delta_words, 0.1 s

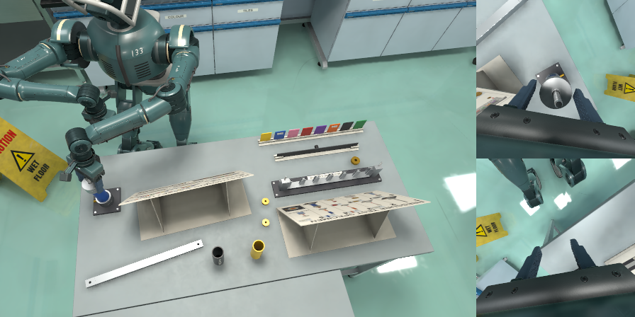R -469 1039 684, -1 100 0, 97 1 -26, 57. L -469 996 441, -14 96 -22, -85 0 53, 73. Base. Camera 1170, 3 88 48, 100 -3 0

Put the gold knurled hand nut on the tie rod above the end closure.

R right 0 L up 37 away 1 tipaway 0 B500500500
